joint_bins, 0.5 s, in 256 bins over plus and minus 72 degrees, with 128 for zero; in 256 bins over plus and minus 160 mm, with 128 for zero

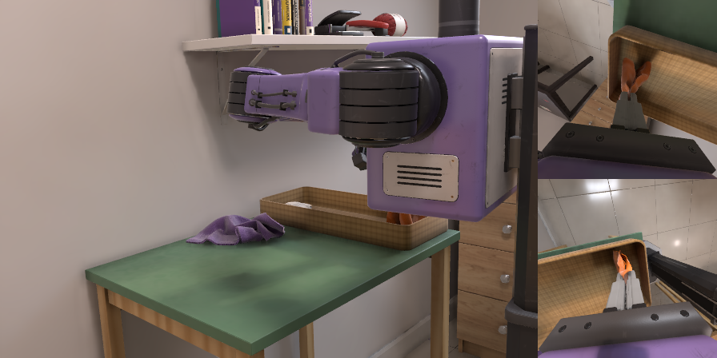R joints 123 108 52 140 -41 -133 3, 262 -355 903, -26 3 -97, -96 12 26, 6. L joints 92 -15 80 82 -52 -64 14, 275 -271 907, -29 -41 -87, 96 -11 -26, 3. Torso joints 723. Base. Camera -240 883 1185, 59 -78 -20, -80 -60 -5

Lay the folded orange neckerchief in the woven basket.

133 107 113 111 116 154 111 9 118 126 128 110 130 121 114 1 127 128 128 128
